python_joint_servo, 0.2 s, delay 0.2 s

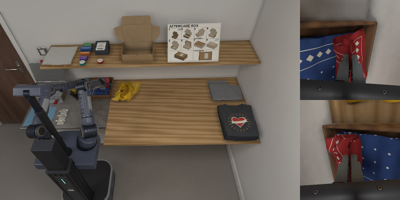R joints -23 61 -42 77 -113 -14 35, 723 -195 902, 68 3 -74, -74 0 -68, 4. L joints -12 75 24 55 -89 42 -21, 741 -44 894, 68 -4 -73, 73 -1 68, 4. Torso joints 518. Base. Camera -845 -709 2449, 66 3 -75, 1 -100 -3
right.servo_j([-0.410, 1.066, -0.730, 1.342, -1.973, -0.247, 0.607])
right.gripper.move(0.004)
left.servo_j([-0.208, 1.307, 0.426, 0.959, -1.550, 0.727, -0.364])
left.gripper.move(0.004)
torso.move(0.518)
base.move(0.000, 0.000, 0.000)

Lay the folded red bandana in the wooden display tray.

right.servo_j([-0.463, 1.112, -0.839, 1.350, -2.030, -0.367, 0.735])
right.gripper.move(0.001)
left.servo_j([-0.191, 1.307, 0.464, 0.976, -1.463, 0.783, -0.440])
left.gripper.move(0.001)
